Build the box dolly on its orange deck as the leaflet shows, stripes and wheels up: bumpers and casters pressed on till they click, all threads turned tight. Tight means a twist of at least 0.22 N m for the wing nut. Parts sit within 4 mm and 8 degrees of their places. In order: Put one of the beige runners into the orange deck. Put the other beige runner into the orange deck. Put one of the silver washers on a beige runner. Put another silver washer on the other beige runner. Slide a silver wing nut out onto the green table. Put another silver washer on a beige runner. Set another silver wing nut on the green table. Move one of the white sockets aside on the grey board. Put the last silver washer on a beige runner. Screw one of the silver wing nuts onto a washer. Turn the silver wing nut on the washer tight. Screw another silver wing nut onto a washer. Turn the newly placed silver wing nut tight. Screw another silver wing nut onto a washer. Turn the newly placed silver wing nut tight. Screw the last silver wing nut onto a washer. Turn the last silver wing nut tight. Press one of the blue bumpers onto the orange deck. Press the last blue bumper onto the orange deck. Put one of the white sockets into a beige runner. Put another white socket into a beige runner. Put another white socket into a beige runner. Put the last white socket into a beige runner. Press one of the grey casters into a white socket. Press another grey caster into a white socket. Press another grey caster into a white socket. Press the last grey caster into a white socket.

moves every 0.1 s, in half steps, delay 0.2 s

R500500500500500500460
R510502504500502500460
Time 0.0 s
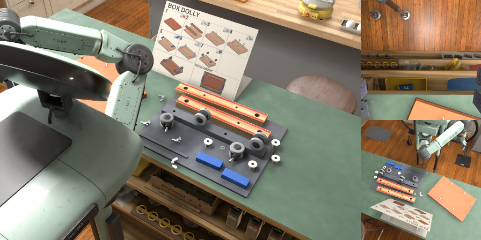C544 R391691467500600500415500553120e468672488

R526506507500508500460
R549510514500516500460
R572516521500522500460
R595520528500528500461
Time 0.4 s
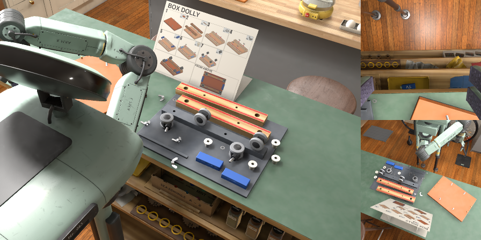C544 R394692468500600500417500556105e471672488

R610524533500532500500e616532456
R617524534498534499500e625524434
R617524534498534499500e619518416
R617524534500534497500e617500388
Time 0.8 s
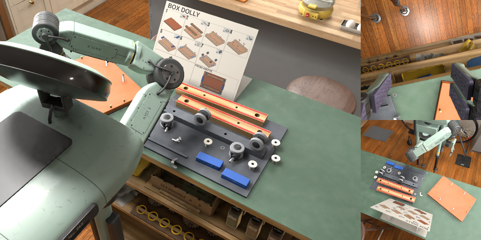C544 R416697474500600500432500573068e491679482

R618526535501534498500e607480357
R618524535501534498500e586486363
R618524535501536498500e564496375
R620526536500536500500e548500385
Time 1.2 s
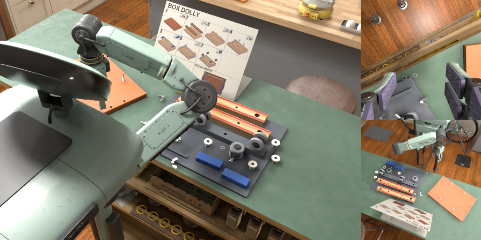C544 R441703481500600500452500588061e516680458

R616524535500534500500e533498399
R617524534501534498500e525510423
R617524534501534498500e517506429
R617526536501534498500e509496436
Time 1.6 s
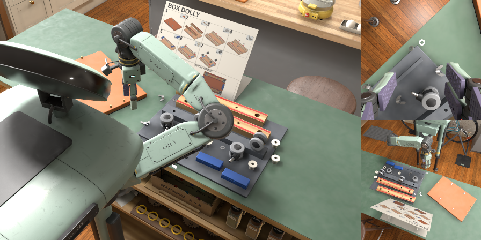C544 R467708488499600499477500597061e528680433

R616524535500534497500e507502456
R620524536501536498500e508514473
R616526535501534498500
R617526536501534498500
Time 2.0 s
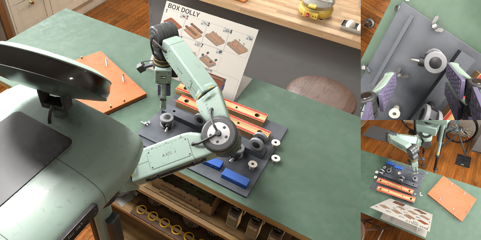C544 R493714495499600499503501600061e530681420

R619526538500536497500
R619526538500536497500
R614526537503534497500
R606532534503532497500
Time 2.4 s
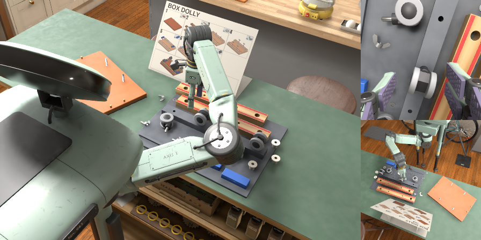C544 R519719502499600499530501596061e532685418

R597540532501530498500
R568542525501520498500
R535538518500510497500
R509524508
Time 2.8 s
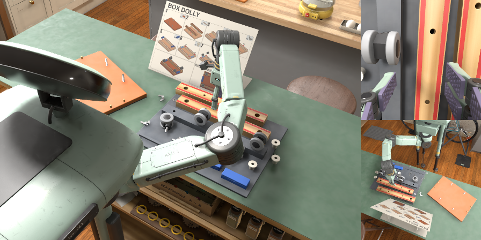C544 R541727508499600500551501586061e533689421

hold
R499500502501500498500
hold
R499500502
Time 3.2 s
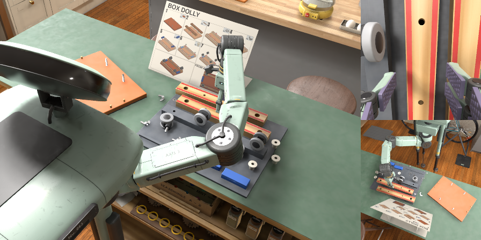C544 R544731509500600499553501585061e534692423

hold
R499500502500500500497
R499510502
R499526502
R500546500
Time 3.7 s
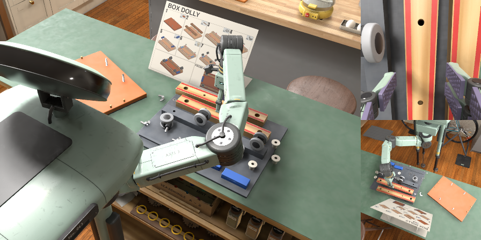C544 R544731510500600500553500585059e534691423

R500560500
R500560500
R500548500
R500528500
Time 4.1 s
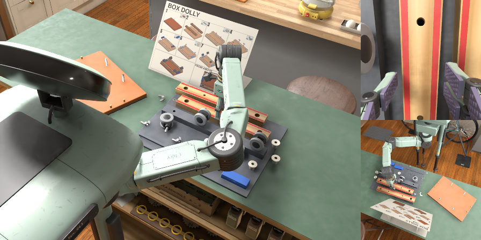C544 R543742510500600499553501585058e535696422

hold
hold
R500498500502500501476
hold
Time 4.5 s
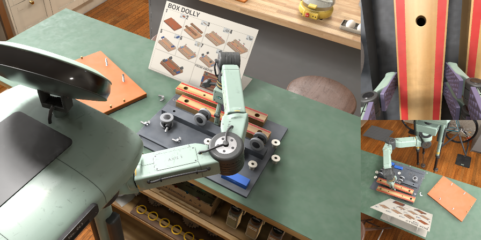C544 R543747510500600499553500585058e536699421

hold
hold
hold
hold
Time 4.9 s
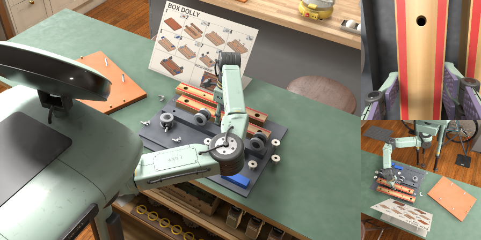C544 R543747510499600500553500585050e536699421

hold
hold
hold
hold
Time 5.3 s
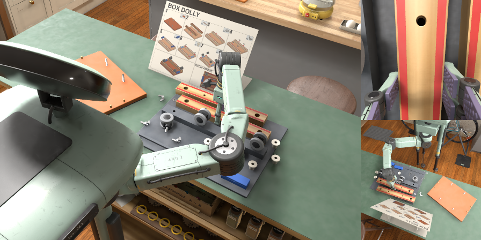C544 R543747510499600500553500585050e536699421

R500486500
R500468500
R500434500
R497410500
R482400505
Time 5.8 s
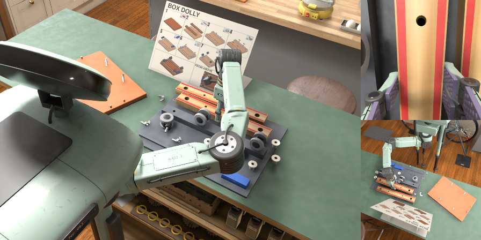C544 R543742510499600500553500585050e535698421

R463406512498502499500
R435432523498504499500
R409460531500506500500
R396488537500508500500
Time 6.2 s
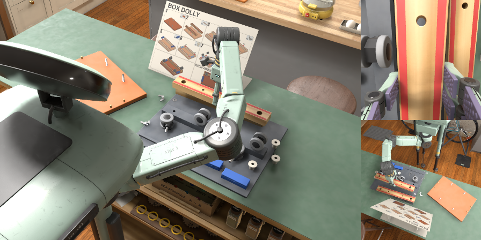C544 R538722512500600500554500584050e532688424

R385500540500508500500
R381506542500508500500
R386506539500508500500
R382506540500508503500
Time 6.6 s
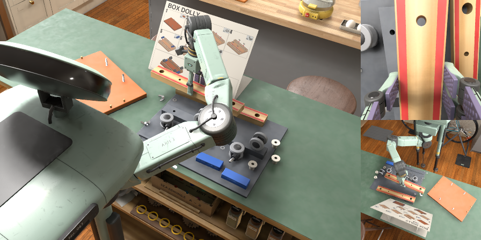C544 R514720520501600500559500581050e529683433

R385506540502506501500
R383506539502506501500
R381504539502508501500
R382504540500508500500
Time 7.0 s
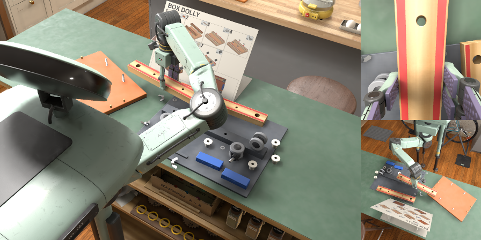C544 R489721529500600500563500577050e523680445

R385506540500508500500
R385504540502508501500
R382504540502508501500e441518579
R382506540502508501500e436524579
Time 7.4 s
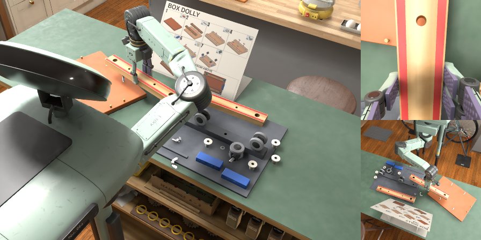C544 R464723538501600499568500573050e513677461

R382508540502508501500
R382506540502508501500
R383504539500508500500
R385506540500508500500
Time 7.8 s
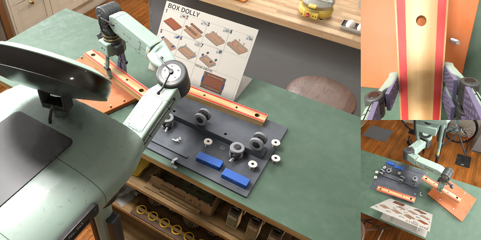C544 R439724547500600500573500568050e498680478

R385506540503508500500
R392508538503506500500
R407512533502506501500
R439516521
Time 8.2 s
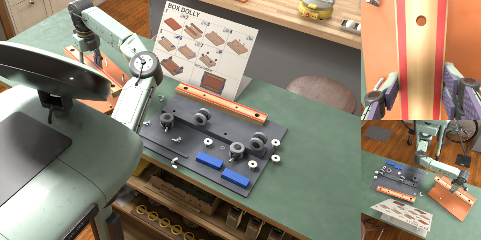C544 R413726556501600499577500564050e477681490

R468514512503502500500
R489508506
hold
hold
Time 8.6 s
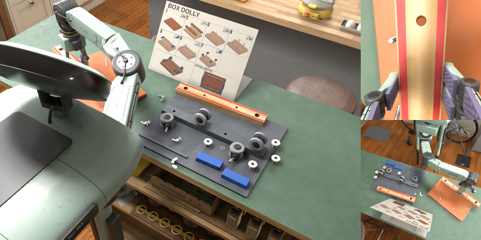C544 R401729560501600500579500562050e462684495

hold
R500498500
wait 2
R496500489
R491504474
R486506456
R482510444
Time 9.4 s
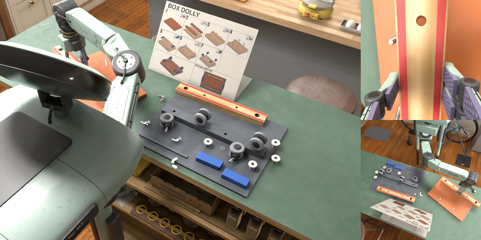C544 R401730559500600500579500562050e463684495

R486512456499500502500
R491512474
R495510490
R498506499
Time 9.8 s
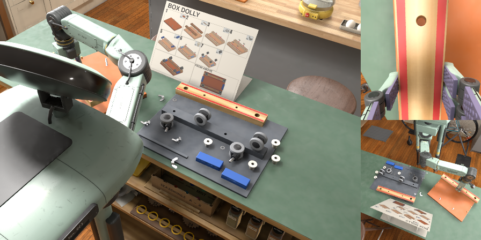C544 R398732549500600501579499562050e468683494

R500508500
R500512500
hold
R500502500
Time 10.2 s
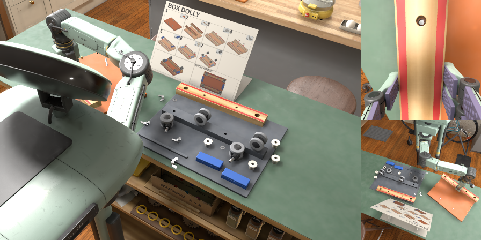C544 R397734548500600500579500562050e468684494

hold
hold
R500508500
R500518500
R502528501
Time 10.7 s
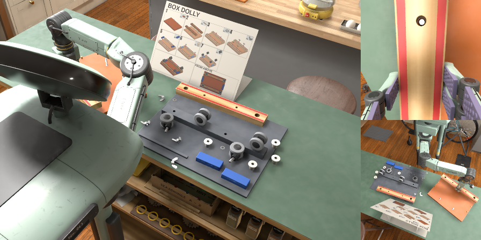C544 R397736548500600500579500562050e469684494

R503532500
R501526498
R498516499
hold
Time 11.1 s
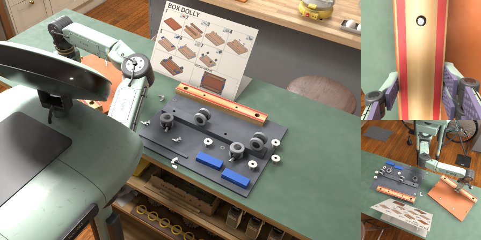C544 R397742548500600500579500562050e470687495

R500502500
hold
hold
R500502500500502500515
hold
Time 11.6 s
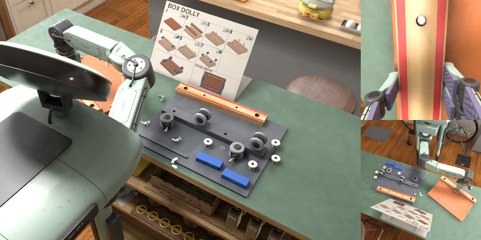C544 R397744548500600500579500562050e470688495

hold
hold
hold
hold
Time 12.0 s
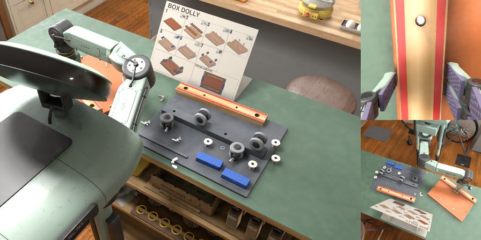C544 R397744548500600500579500561064e470688495

R500492500
R503478500
R518458497500498500500
R544442496500496500500
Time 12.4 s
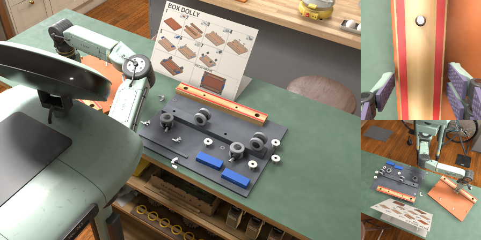C544 R397743548500600500579500561065e470687495

R573442492500494500500
R603458489498492499500
R618478487498490499500
R629490486498490499500
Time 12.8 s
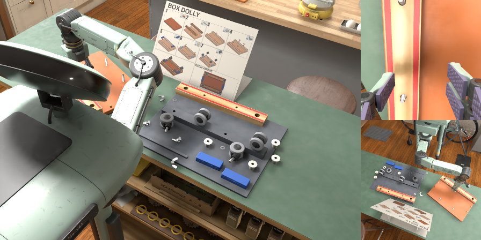C544 R409731547500600501577500564065e477682491

R629498486500490500500
R627502486500490500500
R627502486498490499500
R625502485497490500500
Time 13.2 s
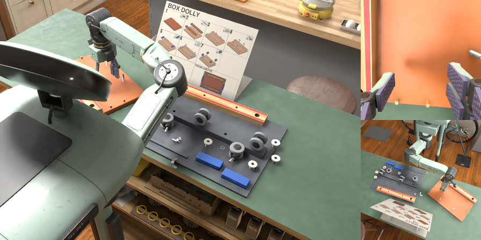C544 R436729543500600501572500569065e496681480

R627504486498490499500
R627504486498490499500
R627502486498492499500
R627502486500492500500
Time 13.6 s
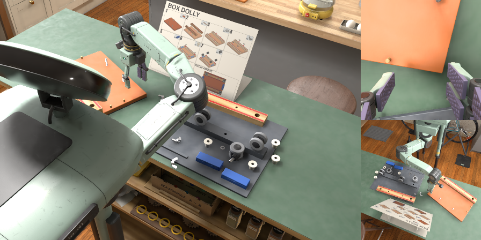C544 R464730540500600500566500575065e512684467

R627502486500490500500
R628502487500490497500
R627502486500490497500
R627502486498490499500
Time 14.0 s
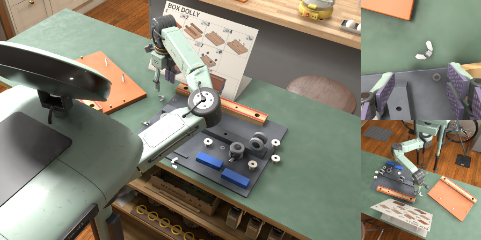C544 R492730537499600500561500579065e522687455

R627502486500490500500
R629504486501490498500
R624504486500492497500
R613502487498492499500
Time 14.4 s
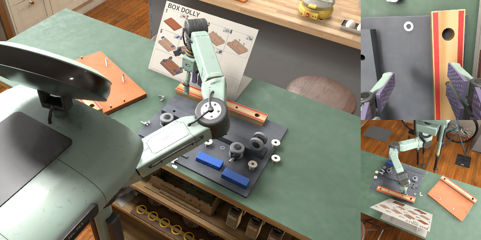C544 R519731533499600500554500584065e527690447

R591500490500492497500
R562500493
R533500499501498498500
R513500501
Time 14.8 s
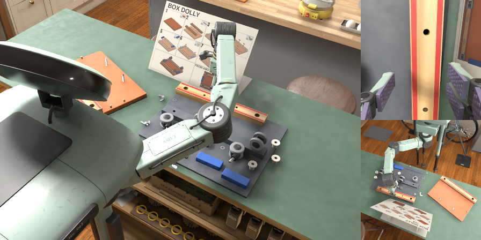C544 R541731530499600500550500587065e528692444

hold
hold
hold
R499516502
